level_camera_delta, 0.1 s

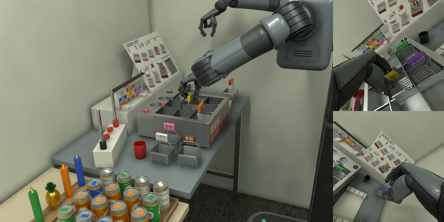R 207 327 1739, 1 100 1, -91 0 42, 27, tips 17 25 124, 25 68 124, 6 68 125, -13 40 66. L 87 560 1441, -3 100 4, 90 4 -42, 27, tips 17 -24 124, 25 -68 125, 6 -68 125, -13 -41 61. Base. Camera 741, -2 40 91, 100 5 0

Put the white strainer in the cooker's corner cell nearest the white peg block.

R500500500500500500501t500500500i500500500m500501500r500500500 L500500500500500500501t500499500i500499501m500499500r500501504 B500500500
